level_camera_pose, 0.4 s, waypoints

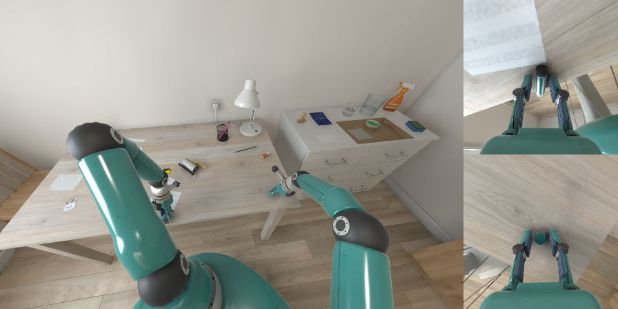R 224 729 415, -24 92 31, 80 0 60, 33. L -311 731 290, -11 97 -22, 90 0 -43, 33. Camera 751, 0 73 68, 100 0 0
R556682354476592531580500560033 L422683322489597478590500457033

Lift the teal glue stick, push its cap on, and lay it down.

R556682354476592532580500560000 L422683323489597478590500457000
